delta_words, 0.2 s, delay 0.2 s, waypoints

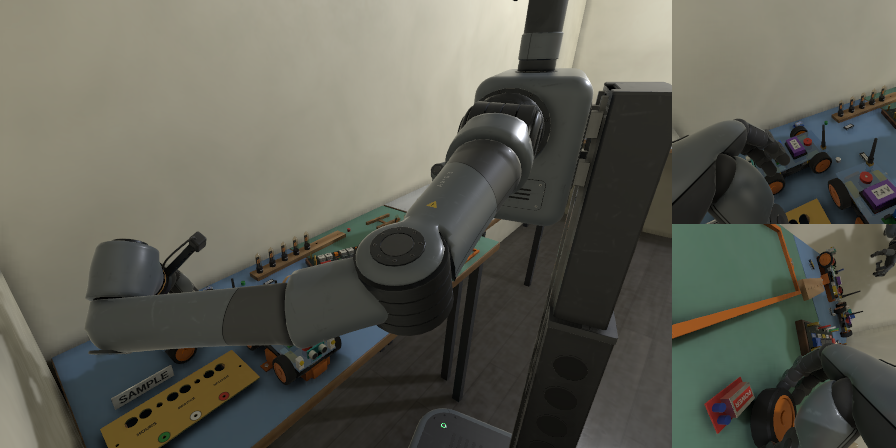R 251 610 1225, -41 86 29, -56 0 -83, 53, tips 17 13 124, 27 82 125, 6 82 124, -13 41 58. L -264 401 536, 35 89 31, 67 0 -74, 68, tips 17 -4 124, 27 -89 124, 6 -88 124, -13 -40 66. Base. Camera 632, -1 42 91, 100 4 0

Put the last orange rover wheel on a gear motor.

R right 10 up 30 close 16t502526495i499487499m500487497r500500499 L near 1 open 1t500500500i500500500m500500500r500500500 B500500500
